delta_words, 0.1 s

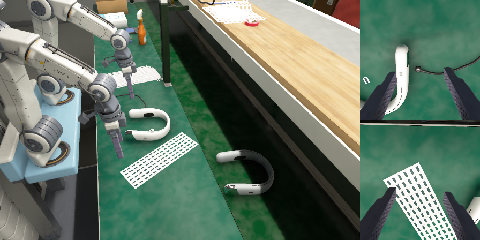R -211 633 600, 4 100 1, -19 0 98, 68. L -226 642 953, 4 100 0, -24 1 97, 68. Camera 766, 0 65 76, 100 0 0

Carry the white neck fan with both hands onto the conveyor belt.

R right 2 down 19 away 63 tipaway 2 cw 6 tipright 3 close 6 L right 7 down 16 near 13 cw 3 tipright 4 close 6
